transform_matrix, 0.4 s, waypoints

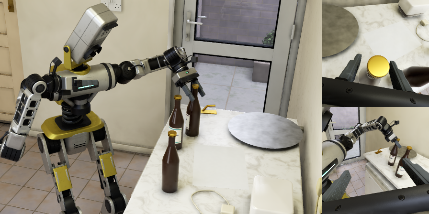R 293 -74 1204, -14 97 -21, 93 20 31, 110. L 409 383 1095, 72 18 -67, 24 -97 0, 58. Camera 1825 -700 1922, -75 48 -45, 52 85 3
right matrix: -0.346 0.928 -0.138 0.293 0.153 0.201 0.968 -0.074 0.926 0.314 -0.211 1.204; gripper: 0.110
left matrix: 0.647 0.236 0.725 0.409 0.158 -0.972 0.175 0.383 0.746 0.001 -0.666 1.095; gripper: 0.058

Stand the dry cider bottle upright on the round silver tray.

left matrix: 0.646 0.237 0.725 0.409 0.159 -0.971 0.176 0.383 0.746 0.001 -0.666 1.095; gripper: 0.000
